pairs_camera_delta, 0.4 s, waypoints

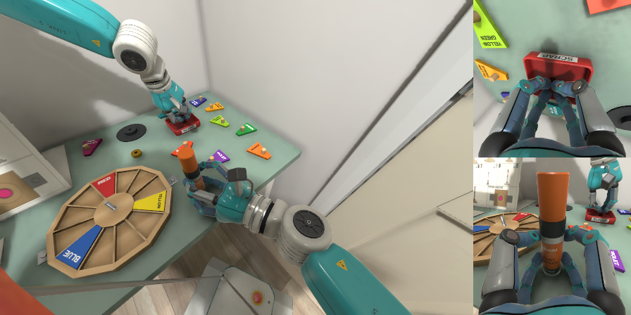R -83 49 327, -85 -33 41, 42 3 91, 36, tips 0 -25 122, 25 0 121, 0 25 122, -26 0 122. L -176 -130 502, 8 38 92, -5 92 -38, 4, tips 0 8 121, 11 0 123, 0 -10 122, -12 0 124. Base. Head 23 49. Camera 1108, 0 -66 -75

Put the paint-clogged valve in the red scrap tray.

R: position x=+0 y=+0 z=+0 grip=-14 thumb thumb_x=+0 thumb_y=+23 thumb_z=-12 index index_x=-32 index_y=+0 index_z=-19 middle middle_x=+2 middle_y=-32 middle_z=-19 ring ring_x=+33 ring_y=+0 ring_z=-19 | L: position x=+0 y=+1 z=+2 rotation rx=+0.0 ry=+0.0 rz=+0.0 grip=-4 thumb thumb_x=+0 thumb_y=-10 thumb_z=-6 index index_x=-20 index_y=+0 index_z=-13 middle middle_x=+0 middle_y=+17 middle_z=-11 ring ring_x=+21 ring_y=+0 ring_z=-12 | base forward=+0 left=+0 turn_left=+0.0
